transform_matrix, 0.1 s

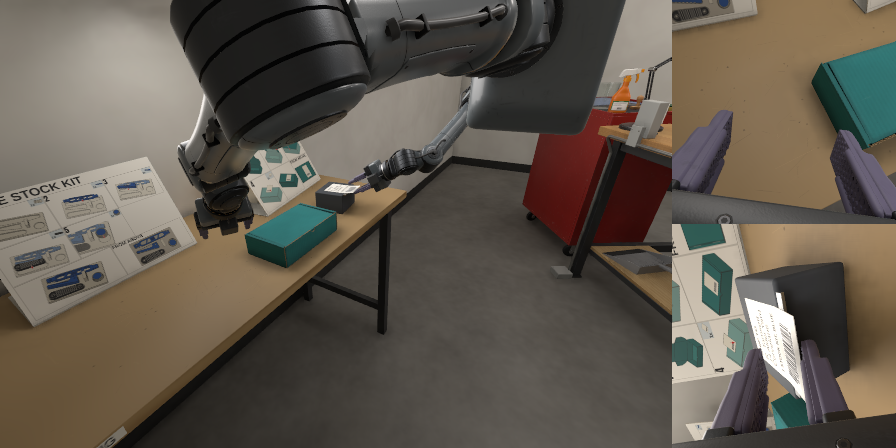R 507 -197 92, 86 12 -50, -49 -7 -87, 29. L 511 363 187, 61 -37 -71, -51 -86 0, 80. Base. Camera -49 747 509, 50 -73 -46, -84 -55 -4
right matrix: 0.142 -0.493 0.858 0.507 -0.990 -0.075 0.120 -0.197 0.005 -0.867 -0.499 0.092; gripper: 0.029
left matrix: 0.606 -0.514 0.607 0.511 -0.362 -0.858 -0.365 0.363 0.709 0.002 -0.705 0.187; gripper: 0.080
base: 0.000 0.000 0.000

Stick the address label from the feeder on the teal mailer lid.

right matrix: 0.142 -0.494 0.858 0.507 -0.990 -0.074 0.121 -0.196 0.004 -0.867 -0.499 0.092; gripper: 0.000
